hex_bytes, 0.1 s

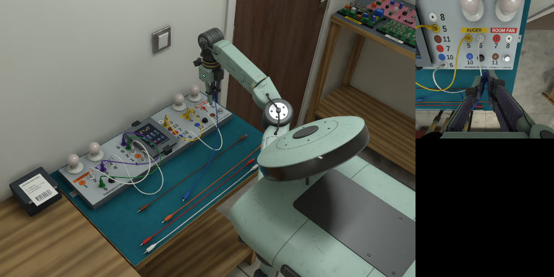R 66 1096 1331, 7 100 -7, 71 0 71, 11. Base. Camera 2112, 3 70 71, 100 -5 0

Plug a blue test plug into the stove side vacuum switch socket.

85775386B7FA7DA7FFF3B800800800
